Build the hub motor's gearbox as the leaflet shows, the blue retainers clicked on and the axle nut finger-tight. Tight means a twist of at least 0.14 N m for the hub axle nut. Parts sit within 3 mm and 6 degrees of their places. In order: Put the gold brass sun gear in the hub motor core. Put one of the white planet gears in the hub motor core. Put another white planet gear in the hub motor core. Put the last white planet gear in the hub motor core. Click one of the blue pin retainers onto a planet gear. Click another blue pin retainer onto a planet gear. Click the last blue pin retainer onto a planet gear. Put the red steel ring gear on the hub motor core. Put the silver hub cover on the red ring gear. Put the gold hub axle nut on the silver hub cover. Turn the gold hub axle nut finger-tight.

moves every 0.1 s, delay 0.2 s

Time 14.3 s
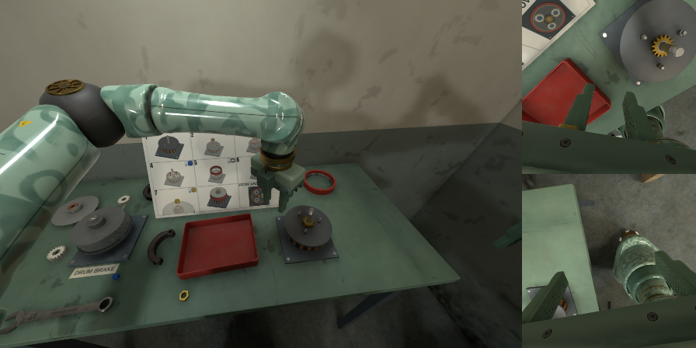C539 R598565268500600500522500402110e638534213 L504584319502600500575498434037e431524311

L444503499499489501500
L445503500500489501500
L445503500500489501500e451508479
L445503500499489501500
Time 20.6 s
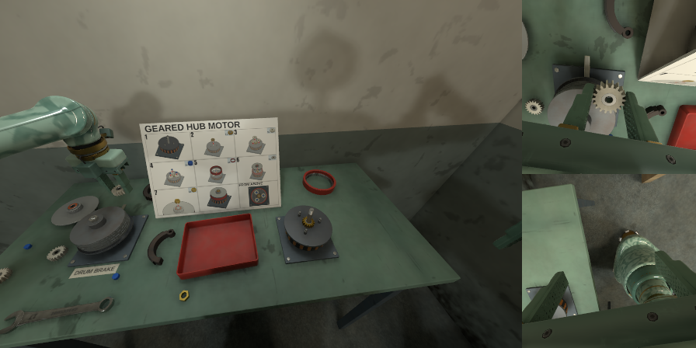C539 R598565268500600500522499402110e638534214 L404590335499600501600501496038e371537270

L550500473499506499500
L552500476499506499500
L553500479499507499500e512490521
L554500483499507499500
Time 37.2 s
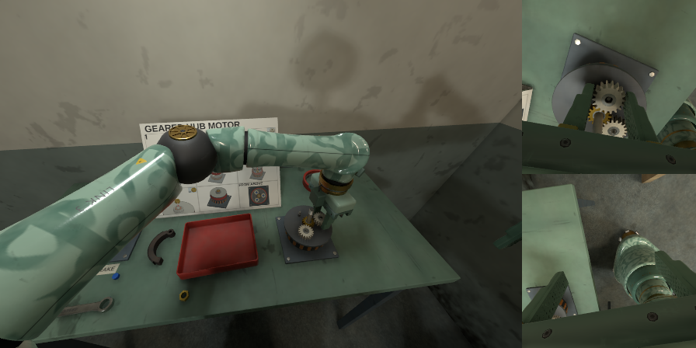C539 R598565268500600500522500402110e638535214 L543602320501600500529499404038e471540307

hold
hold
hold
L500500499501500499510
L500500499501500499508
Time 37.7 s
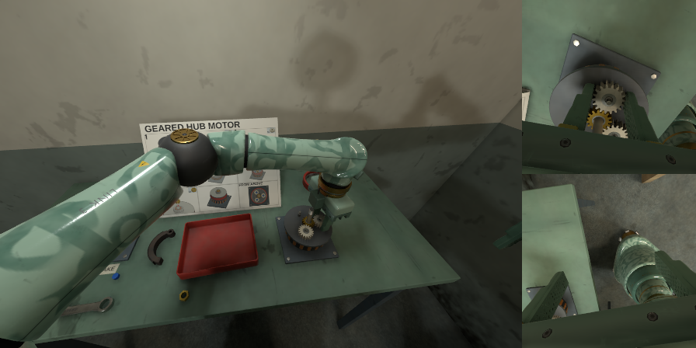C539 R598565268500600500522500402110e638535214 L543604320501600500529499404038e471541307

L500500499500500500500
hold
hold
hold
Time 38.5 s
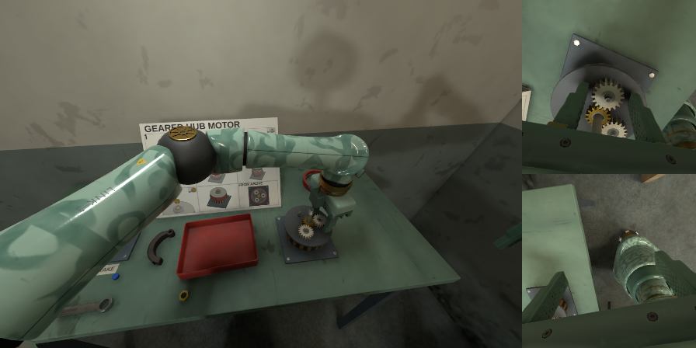C539 R598565268500600500522500402110e638535214 L542599320501600500529500404056e470538307

L451486496
L446493495
L445497494
L445497494499499501500
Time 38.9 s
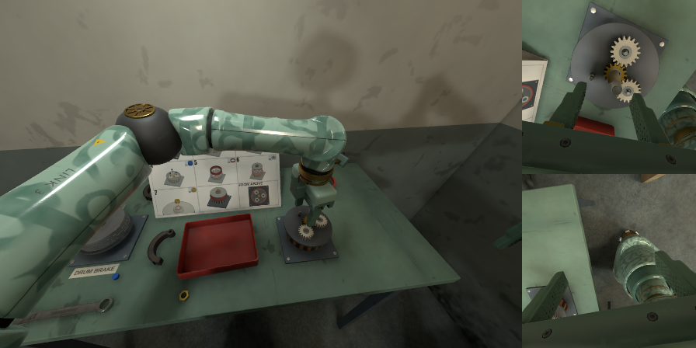C539 R598565268500600500522500402110e638535213 L524592318502600501529500404056e451532312

L444497494
L444497494
L444497494
L445497495
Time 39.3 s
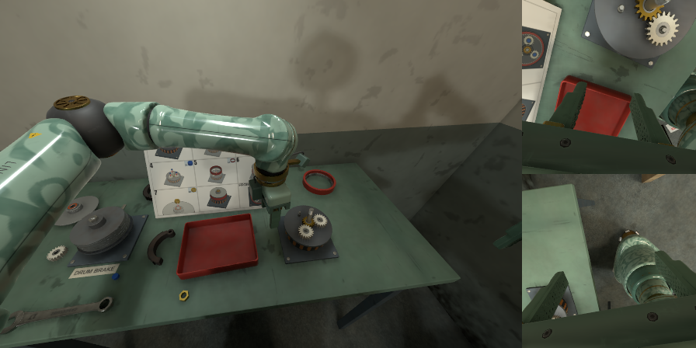C539 R598565268500600500522500402110e638535213 L501591316502600501530500405056e428530311

L445497495
L445497494
L444496494499499501500
L444497494
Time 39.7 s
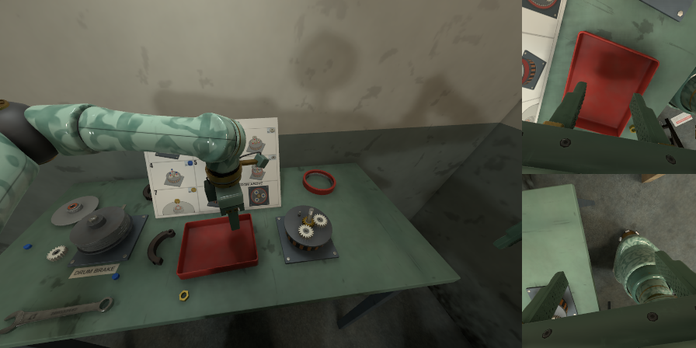C539 R598565268500600500522500402110e638535213 L478590314501600501530500405056e406530304

L445497494
L445497495
L445497495
L445497494
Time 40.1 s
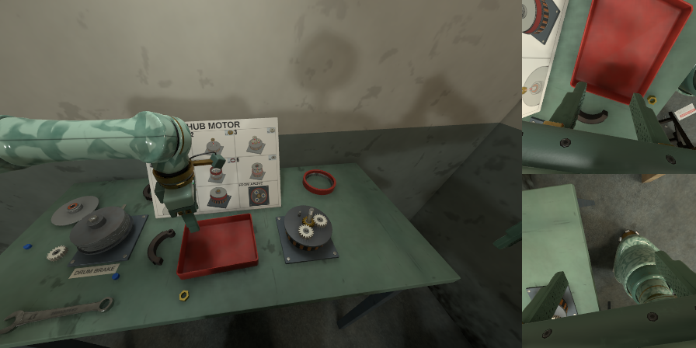C539 R598565268500600500522500402110e638535213 L455588312501600500530500405056e385532289

L444497494
L444497494
L445497495500499501500
L445497495
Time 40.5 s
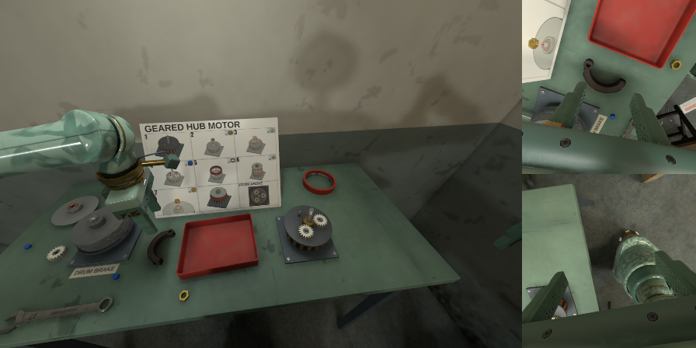C539 R598565268500600500522500402110e638535214 L432587310501600500530500405056e371537270

L445497495
L444497495
L444497495
L444497494
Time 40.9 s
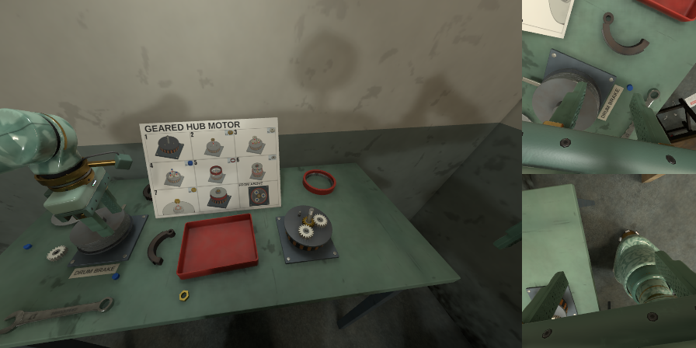C539 R598565268500600500522500402110e638535214 L409586308501600501531500405056e364541251

L444497494499499501500
L444498495e498508477
L444499495e499508481
Re500499501 L445501495e500509484
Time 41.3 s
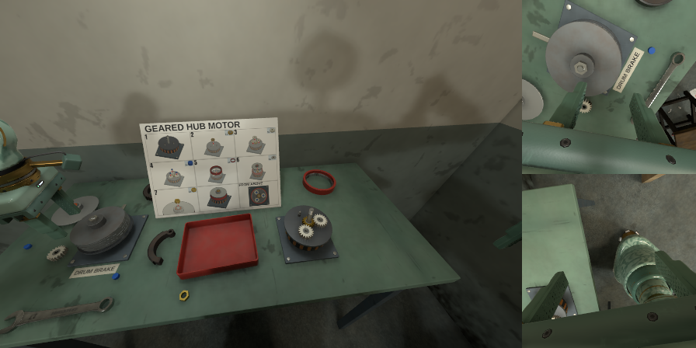C539 R598564268500600500522500402110e638535214 L386584306501600500532500405056e363544239

L450511495e502508487
Re501499500 L457526495e501510489
L471540497e502512491
L485547498e502512494
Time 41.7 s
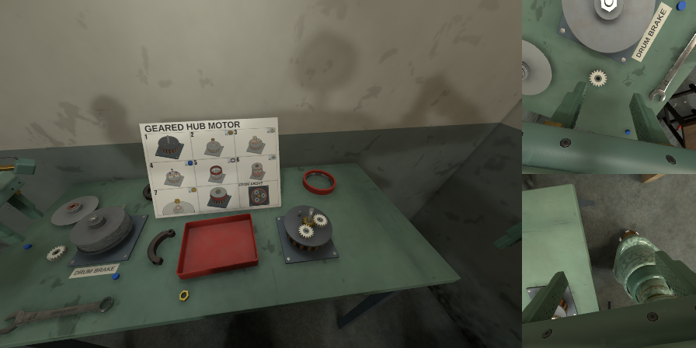C539 R598565268500600500522500402110e638535214 L365590304501600500532500405056e363548233

L495542498
L498532499
L499520499
L499509500
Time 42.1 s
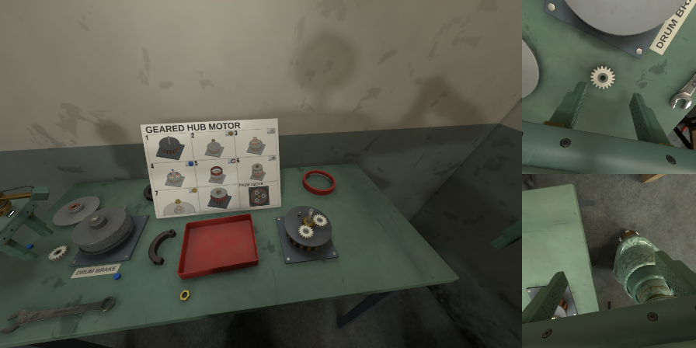C539 R598566268500600500522500402110e638535214 L361608304500600500532500405056e364552232

hold
hold
hold
L499511504500503500500
L498521507500506500500
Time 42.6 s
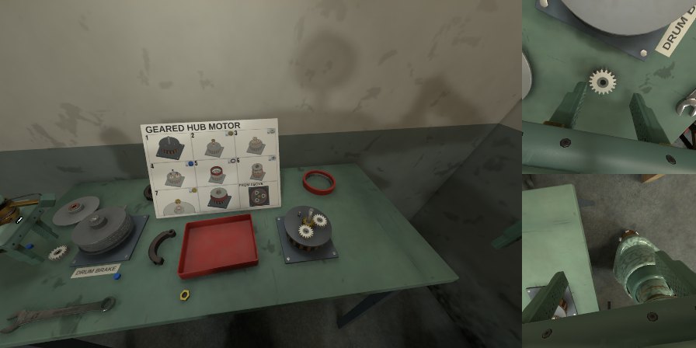C539 R598565268500600500522500402110e638535214 L361610304500600500532500405056e364553232

L498523506500505500500
L499519502500503500500e500502504
L500513500e500503502
L501507500e500502501
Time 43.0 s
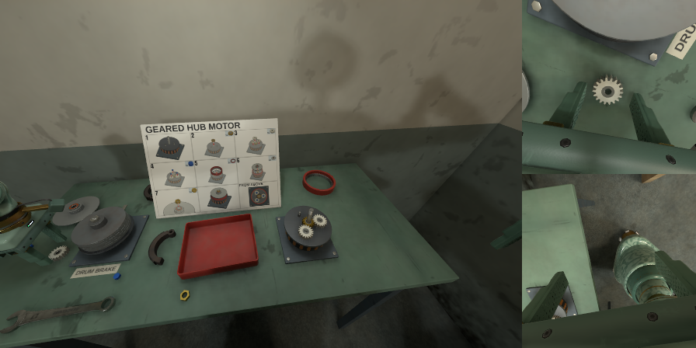C539 R598565268500600500522500402110e638535214 L361618307500600500526500404056e363552235

L500502500e500501500
hold
hold
L500501500
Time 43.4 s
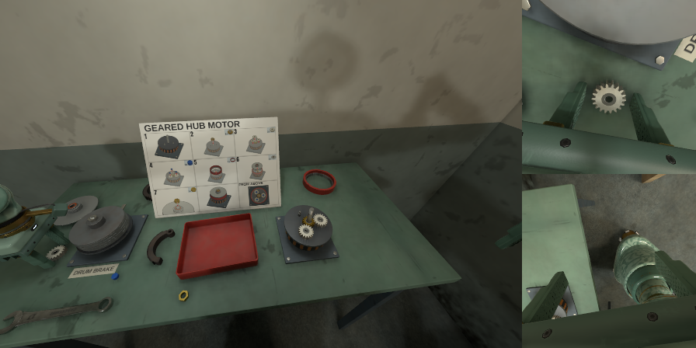C539 R598564268500600500522500402110e638535214 L360619306500600500526500403056e363552235

L500501500500500500460
L500501500500500500460
L500501500499500500460
L500501499499500500490
L500501499500500500490
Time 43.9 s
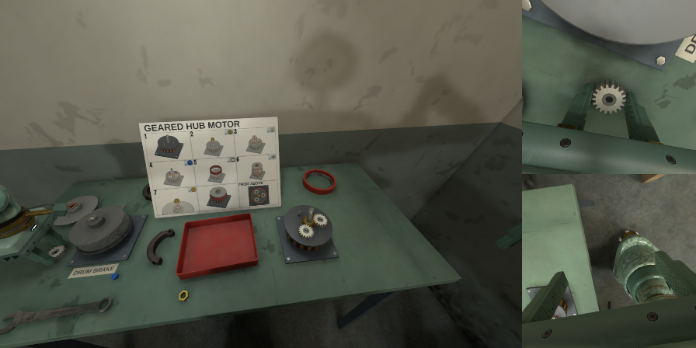C539 R598564268500600500522500402110e638535214 L360619306500600501526501403038e363551235

L500501499500500500490
hold
hold
hold
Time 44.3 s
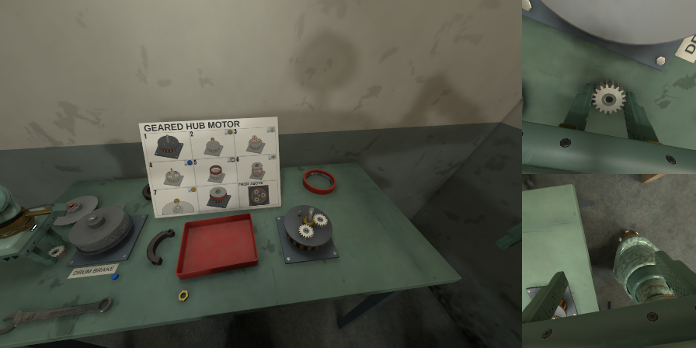C539 R598564268500600500522500402110e638535214 L360619306500600501526501403038e363552234

hold
L500488499499502500500
L500474499499504500500
L501459500500505500500
L501449500500506500500e500497499
L503445501500508500500e499494503
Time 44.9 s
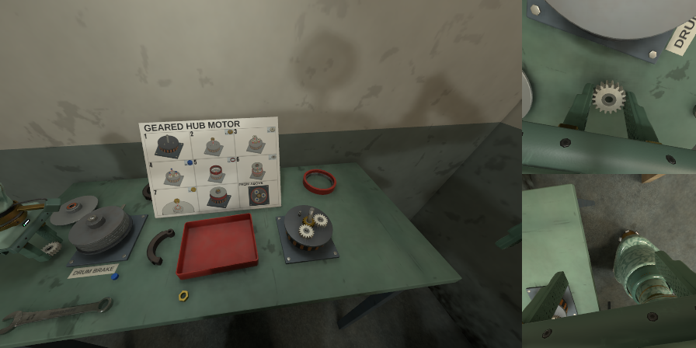C539 R598564268500600500522500402110e638535214 L361609306500600500521500402038e363550233

L508446502500508499500e499492507
L522456503499508499500
L537467505499508500500
L548483505499508500500
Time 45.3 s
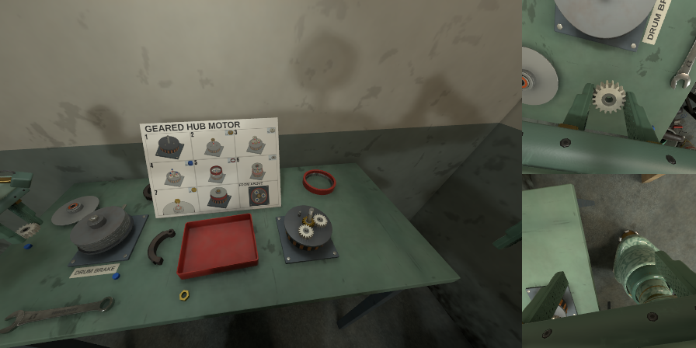C539 R598565268500600500522500402110e638535214 L365588307501600501510501400038e363548235

L554494506500508500500
L556500507500508499500
L556502506500508499500
L556502506500507499500
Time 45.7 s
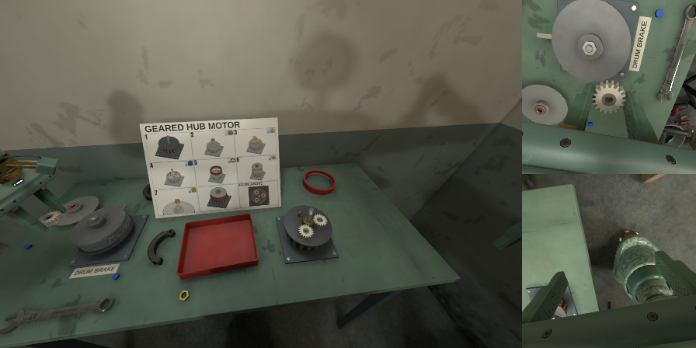C539 R598565268500600500522500402110e638535214 L386584309499600500498500400038e363544242

L556502506500507499500
L557502506500508499500
L557503507500508499500
L557503507500508499500e514487542
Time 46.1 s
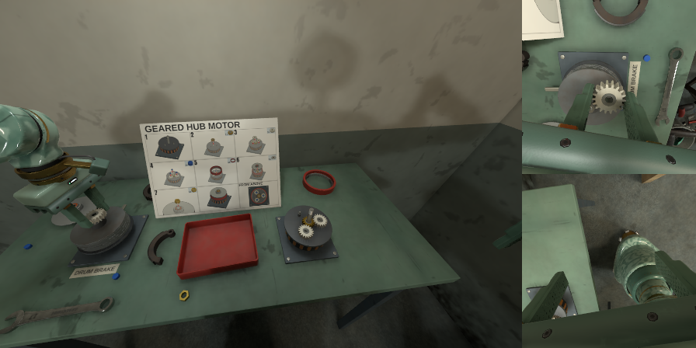C539 R598565268500600500522500402110e638535214 L410585312500600500487500401038e365540255

L556502506500508499500e519484544
L556501506501508499500
L556502506501508499500
L557502506500508499500
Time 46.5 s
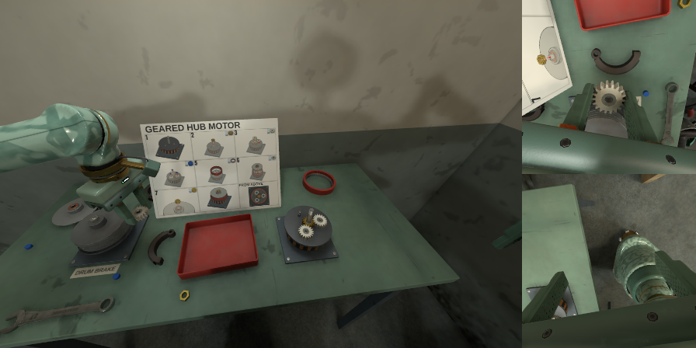C539 R598565268500600500522499402110e638535214 L433587315500600500475500403038e373534274

L556502506500508499500
L556503506500507499500
L556503506501507499500
L557502507501508499500
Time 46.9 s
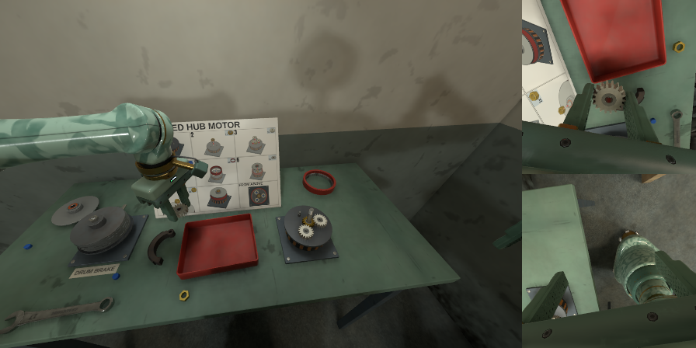C539 R598565268500600500522500402110e638535214 L457588317500600500464500407038e389531292

L556502507501508499500e549494530
L556502506500508499500
L556502506500508499500
L556502506501508499500
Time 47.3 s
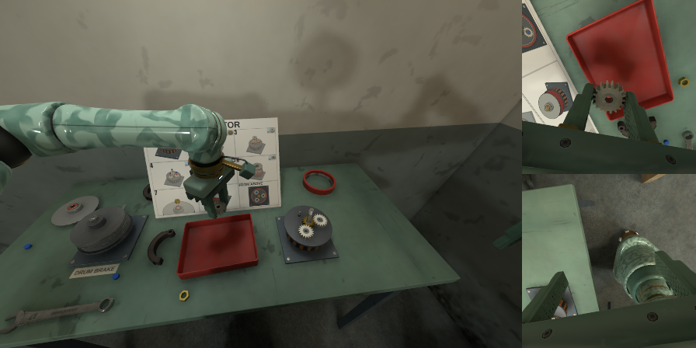C539 R598565268500600500522500402110e638535214 L480589320500600500454500411038e409528305

L556502506501508499500
L556502507501508499500
L557502507501507499500
L556503506501507499500
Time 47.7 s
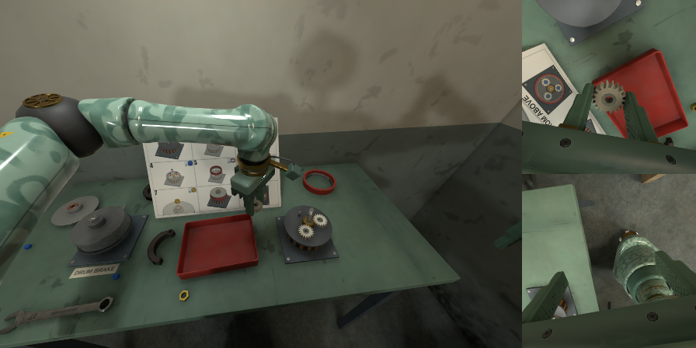C539 R598565268500600500522500402110e638535214 L504590323501600500444500417038e432529312

L554504506501508499500
L543506505501508499500
L531507503501506499500
L516506502501504499500
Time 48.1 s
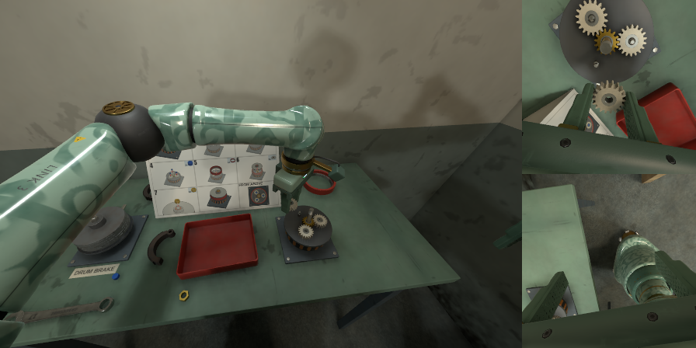C539 R598565268500600500522500402110e638535214 L525592325501600499435500424038e453533312

L505504501
hold
hold
hold
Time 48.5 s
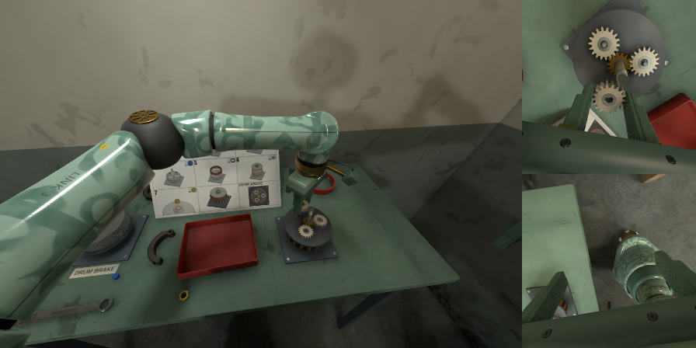C539 R598565268500600500522500402110e638535214 L530594325502600500432502427038e457535311

L500509500
L500517500
L500517500
L500511500500500501500
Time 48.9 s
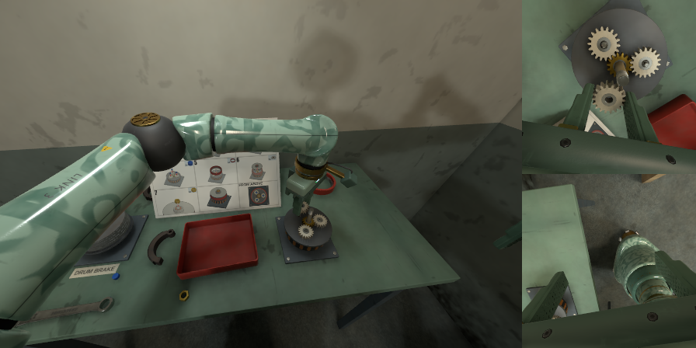C539 R598565268500600500522500402110e638535214 L530597326502600500432501426038e457537311

L500508499
L500507499
L500508499
L501510500
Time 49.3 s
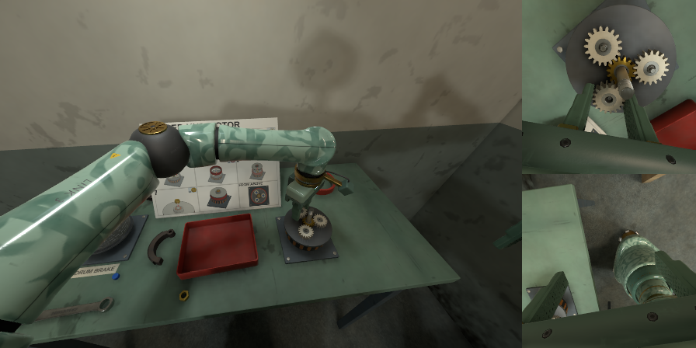C539 R598565268500600500522500402110e638535214 L530601326501600500432501426038e458540312

L501505500
hold
hold
hold
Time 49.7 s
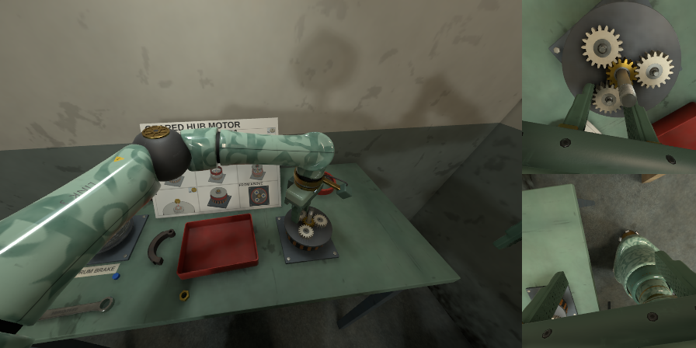C539 R598565268500600500522500402110e638535214 L530604326501600500432500426038e459541311

L501501499500500499510
L501501499500500499508
hold
L500501500
hold
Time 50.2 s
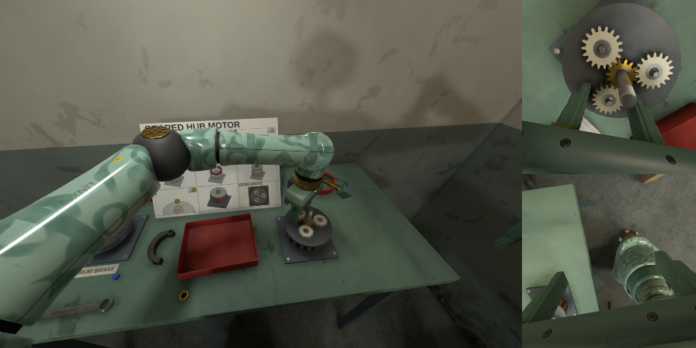C539 R598565268500600500522500402110e638535214 L530604326501600500432500427046e458541311

hold
L500489500
L497477500500498500500
L482473498501494500500
L464477496501489500500
L452486496500487500500
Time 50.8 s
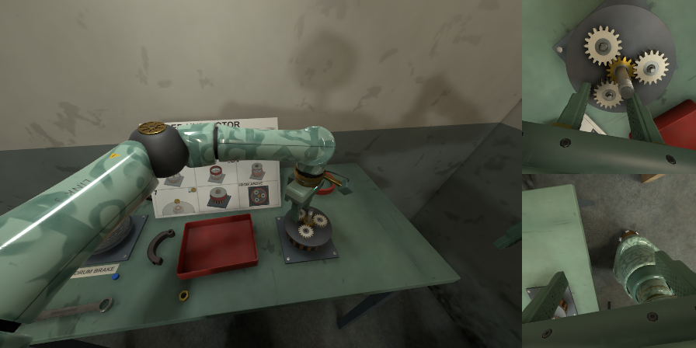C539 R598565268500600500522500402110e638535214 L528598325501600500434500425046e455536312

L446493496499486500500
L445497494499486500500
L445497494499487500500
L444497494499487501500
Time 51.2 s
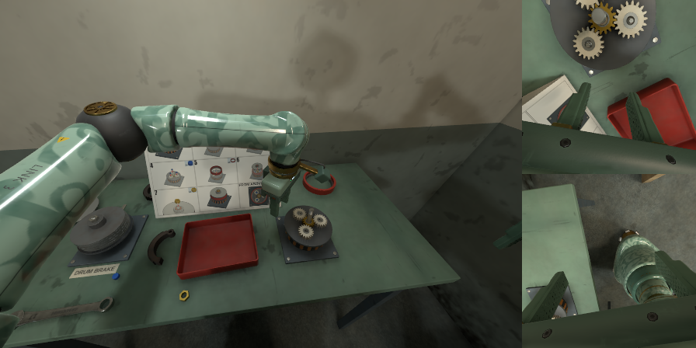C539 R598565268500600500522500402110e638535214 L508593324502600501449501414046e433531312

L444497494499486501500
L444497494499486501500
L444497494499486501500
L444497494499486501500
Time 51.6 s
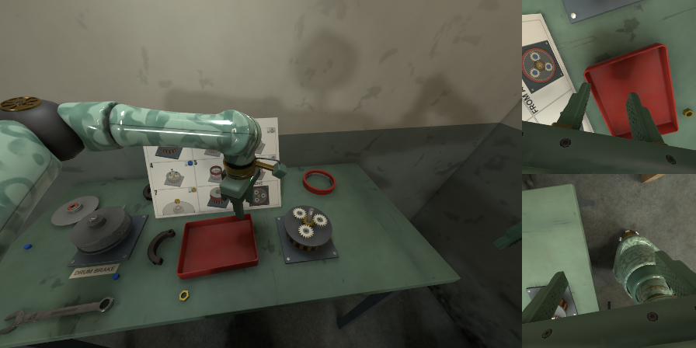C539 R598565268500600500522500402110e638535214 L485591322502600501467501406046e411529306

L444498495499487500500
L444498495500487500500
L444498494500486501500
L444497494499486501500
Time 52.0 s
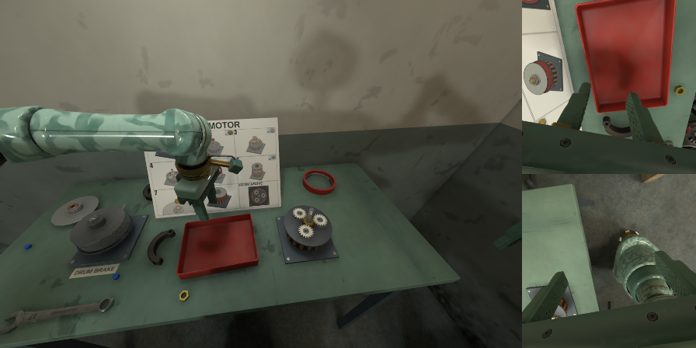C539 R598565268500600500522500402110e638535214 L462590320502600500486501401046e390530293

L445497494499487501500
L444497495499487501500
L444497494499486501500
L444498494500486501500
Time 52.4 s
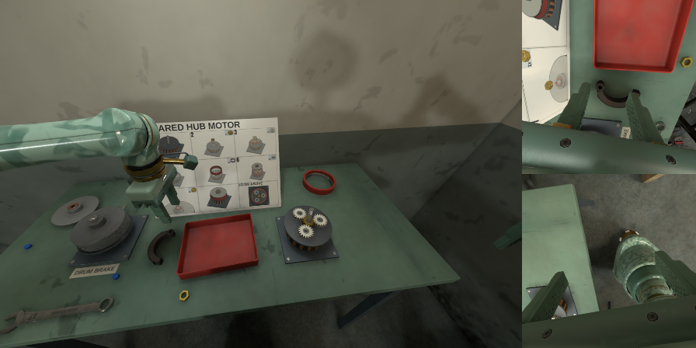C539 R598565268500600500522500402110e638535214 L439589318502600501506500400046e375534276

L444498495500486501500
L444497495499486501500
L444497494499486501500
L444498495500487501500
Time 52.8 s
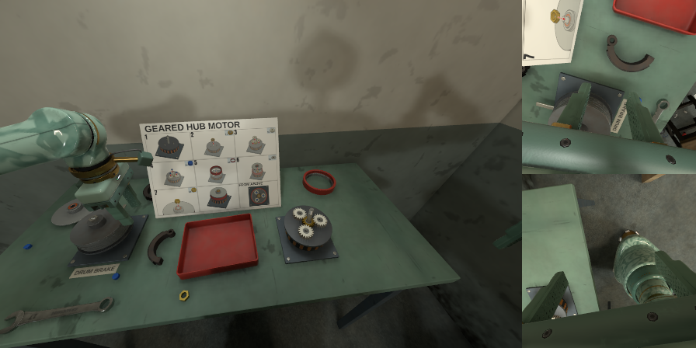C539 R598565268500600500522500402110e638535214 L415588316501600501526500403046e366539259

L444498495500487501500
L444498494499486501500e497511476
L444497494499486501500e498510480
L444497495500486501500e499509483
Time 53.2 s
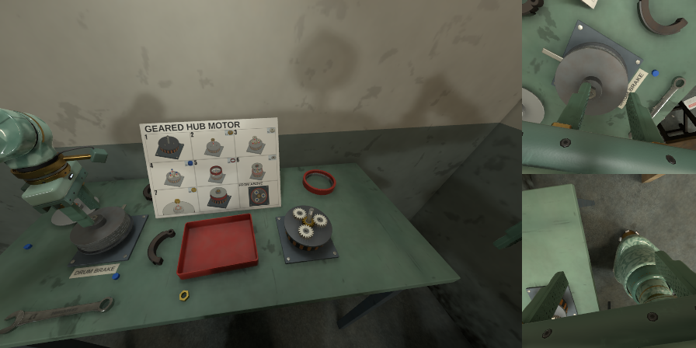C539 R598565268500600500522500402110e638535214 L392587314501600500544500410046e364544246

L444497495500486501500e499506487
L443498494500486501500e500505492
L444498495500487501500
L444498494500487501500
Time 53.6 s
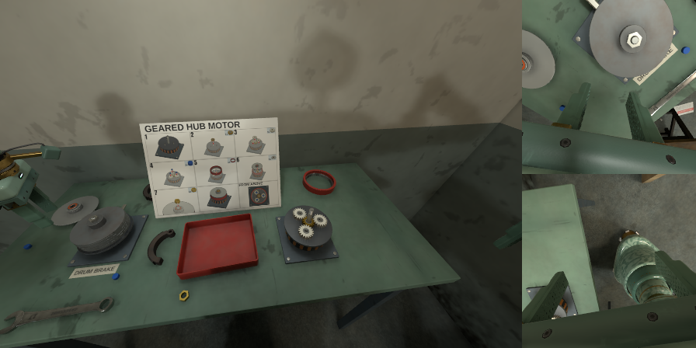C539 R598565268500600500522500402110e638535214 L369586312501600500562499421046e363547241

L445501494499486501500
L449512495499486502500
L456525496500486502500
L470539496500486501500e501504502
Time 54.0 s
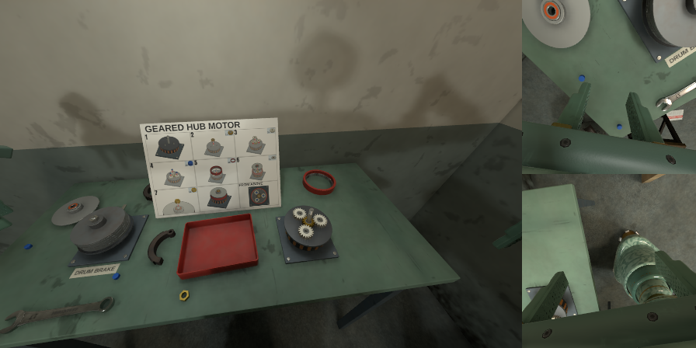C539 R598565268500600500522500402110e638535214 L346586310502600500576499435046e363546242

L485547497500487501500e501507500
L494542499500488501500
L498532499500489501500
L499519499500493501500
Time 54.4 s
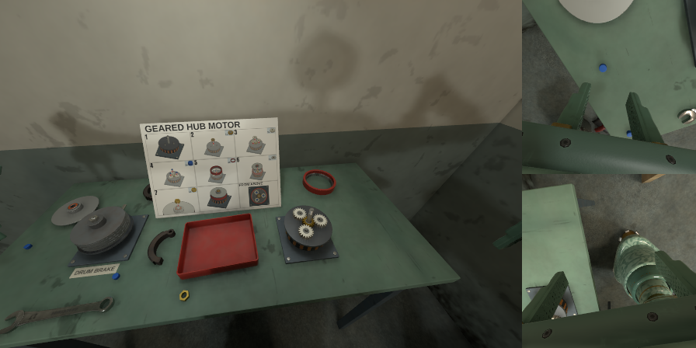C539 R598565268500600500522500402110e638535214 L335603309501600499587499451046e363548242

L499508499
L500502500
hold
hold
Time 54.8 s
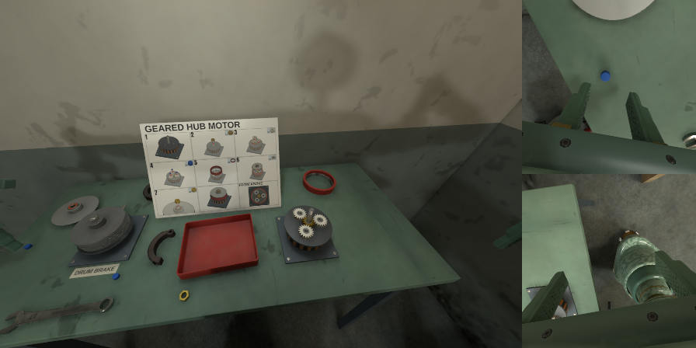C539 R598565268500600500522500402110e638535214 L335610309500600499591499458046e363548243

hold
L498512504501500500484
L497523508
L497522507
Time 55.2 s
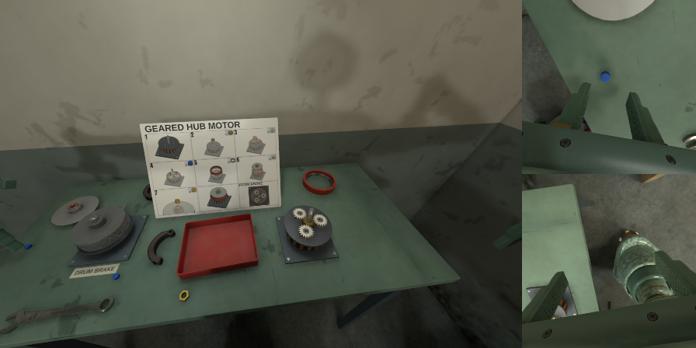C539 R598565268500600500522500402110e638535214 L335612310500600500591500458032e363547244

L499514503
L500506500
L500502499
hold
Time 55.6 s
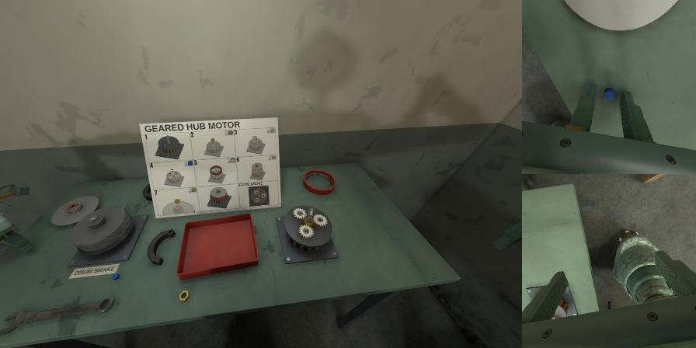C539 R598565268500600500522500402110e638535214 L334619311500600500591500458030e364546248

hold
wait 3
L501500500
hold
hold
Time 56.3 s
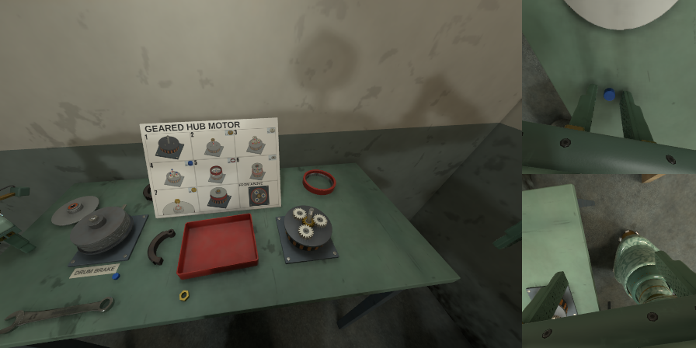C539 R598565268500600500522500402110e638535214 L334619311500600500591500458030e364546248

hold
L500499500500500500470
hold
hold
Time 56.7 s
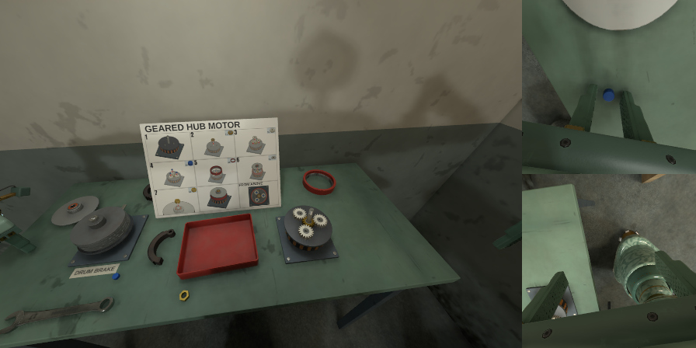C539 R598565268500600500522500402110e638535214 L334619311500600500591500458015e364546248

hold
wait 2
L500488500500501500500
L500474500
L501460499500502500500
